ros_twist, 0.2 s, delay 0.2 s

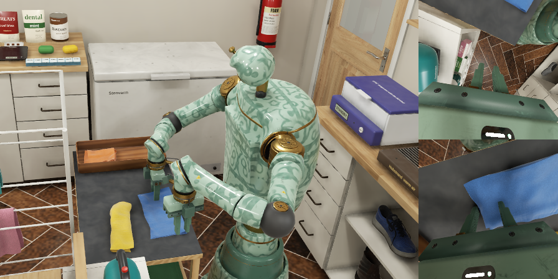R 407 -94 14, 1 4 -100, -1 100 4, 44. L 402 296 169, -1 0 -100, -99 -17 1, 20. Base. Camera 712 1371 1132, -28 -82 -50, -96 28 8

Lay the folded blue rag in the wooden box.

right_twist: {linear: {x: 0.000, y: 0.000, z: -0.007}, angular: {x: 0.00, y: 0.00, z: 0.03}}
right_gripper: {position: 0.044}
left_twist: {linear: {x: 0.000, y: 0.000, z: 0.000}, angular: {x: 0.00, y: 0.00, z: 0.00}}
left_gripper: {position: 0.020}
cmd_vel: {linear: {x: 0.000, y: 0.000}, angular: {z: 0.00}}
